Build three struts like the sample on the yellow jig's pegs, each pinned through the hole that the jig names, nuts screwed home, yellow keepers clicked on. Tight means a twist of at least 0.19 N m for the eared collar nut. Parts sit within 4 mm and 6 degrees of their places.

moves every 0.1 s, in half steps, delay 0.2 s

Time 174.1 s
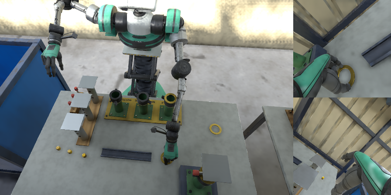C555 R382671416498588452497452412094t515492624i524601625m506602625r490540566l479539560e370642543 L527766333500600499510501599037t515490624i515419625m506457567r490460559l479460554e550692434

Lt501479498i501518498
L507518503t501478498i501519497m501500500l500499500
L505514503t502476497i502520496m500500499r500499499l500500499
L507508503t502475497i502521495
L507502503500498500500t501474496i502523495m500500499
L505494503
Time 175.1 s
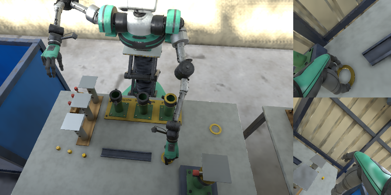C555 R382671415498588452497452412094t515492624i524601625m506602625r490540566l479539560e370642543 L528765333500600500510500600037t515490625i515419625m506456565r490458558l478459553e555691435

L500470500e520482497
L502478500t503467494i502531492m500499499r500499499
Lt503466493i502532491m500499499l501500499
Lt503465493i502533491
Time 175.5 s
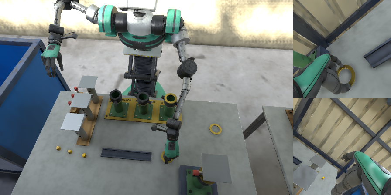C555 R382672415498588452497452412094t515492624i524601625m506602625r490540566l479539560e370642543 L528759333500600499510501600037t515489625i517419625m506456564r490458557l478458552e559688434

hold
Lt504464492m500500499r499500499
hold
hold
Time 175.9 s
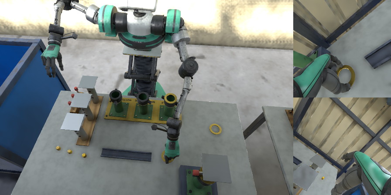C555 R382671415498588452497452412094t515492624i524601625m506602625r490540566l479539560e370642543 L528759333500600500510500600038t515489625i516419625m506455563r490457557l479459551e559688434

L493484509500506500500
L487464522500514502500
L479438539503524504500
L471420555503530504500
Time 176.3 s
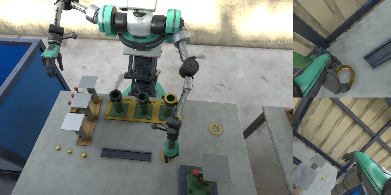C555 R382672415498588452497452412094t515492624i524601625m506602625r490540566l479539560e370642543 L527756335500600500514500599038t515489625i516419625m506455563r490457556l478459551e563688435

L465410566503534504500
L462410572505536505500
L460412576505538505500
L459414579505538505500e547470520
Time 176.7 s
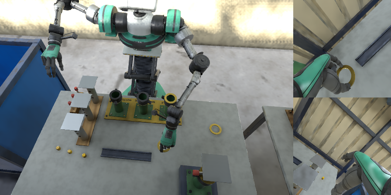C555 R382671415498588452497452412094t515492624i524601625m506602625r490540566l479539560e370642543 L520740347497600501535500594038t515489625i516419625m506455563r490457556l478459551e577683439

L460420585505536505500e541470518
L458424587505536503500e535474517
L456430591505538505500e529480516
L455438595505538505500
